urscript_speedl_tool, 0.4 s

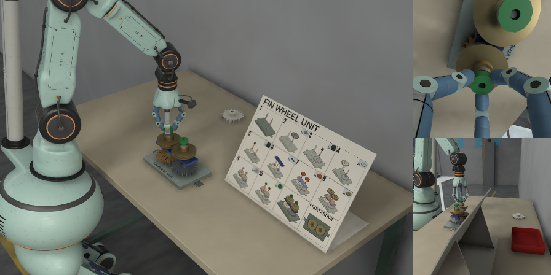R -116 897 1471, -1 100 0, -87 -1 -50, 23, tips 0 -19 146, 16 10 146, -17 10 145. Base. Camera 1883, 0 54 84, 100 -1 0

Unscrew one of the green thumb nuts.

speedl(in_tool([-0.001, -0.001, 0.000, 0.00, 0.00, -0.33]), a=5)
rq_move(241)
set_thumb([0.000, 0.000, 0.000])
set_index([0.000, 0.000, 0.000])
set_middle([0.000, 0.000, 0.000])
set_base([0.000, 0.000, 0.000])
